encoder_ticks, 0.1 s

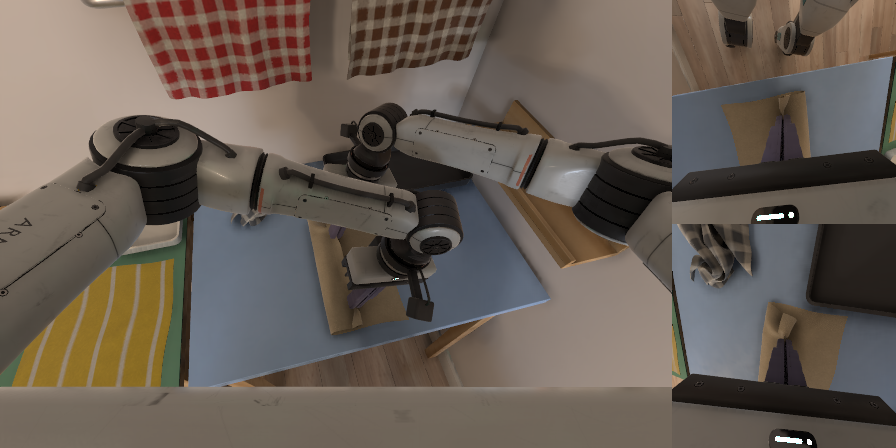R joints 70 16 -88 72 87 -71 -140, 486 0 38, -11 28 -96, 21 -93 -29, 2. L joints 77 -9 -106 82 81 -92 107, 334 -37 37, -2 30 -95, -21 93 30, 2. Torso joints 378. Base. Head 0 56. Camera 141 0 575, 56 0 -83, 0 -100 0
2845,2231,1047,2864,3043,1240,456,2,2921,1948,841,2986,2972,1002,3263,2,378,0,0,2048,2048,2684

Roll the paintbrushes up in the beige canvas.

2845,2230,1048,2862,3043,1240,455,5,2921,1948,841,2986,2972,1002,3263,0,378,0,0,2048,2048,2684
